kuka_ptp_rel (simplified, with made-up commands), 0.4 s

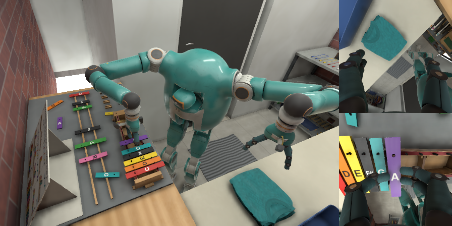R joints 83 58 -60 119 -94 94 24, 411 -143 915, 1 0 -100, -60 -80 -1, 18, tips 0 -19 130, 12 16 131, -12 16 131. L joints 14 107 23 115 -66 101 -55, 340 402 1081, 0 0 -100, 0 -100 0, 126, tips 0 75 145, 12 -74 147, -12 -74 147. Torso joints 453. Base. Camera 929 256 1646, -70 -31 -65, -46 89 8

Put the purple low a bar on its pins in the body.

R: PTP_REL {A1 0.22, A2 -0.99, A3 -0.25, A4 -0.45, A5 -0.34, A6 -0.02, A7 0.51}
R: GRIP(3.5)
